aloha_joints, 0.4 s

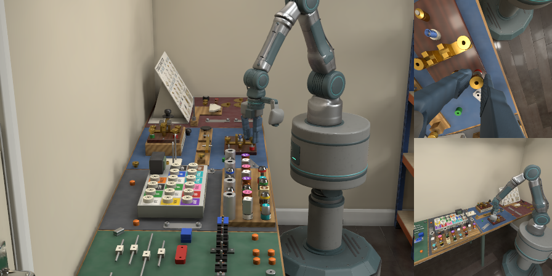R joints -33 20 126 -1 34 -8, 386 226 824, 1 0 -100, -66 75 -1, 23. Torso joints 63. Base. Camera 842 2542 1626, -11 -94 -32, -99 12 -1
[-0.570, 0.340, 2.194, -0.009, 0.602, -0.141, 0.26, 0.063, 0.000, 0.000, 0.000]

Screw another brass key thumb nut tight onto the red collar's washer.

[-0.564, 0.359, 2.201, 0.002, 0.572, -0.156, 0.17, 0.063, 0.000, 0.000, 0.000]
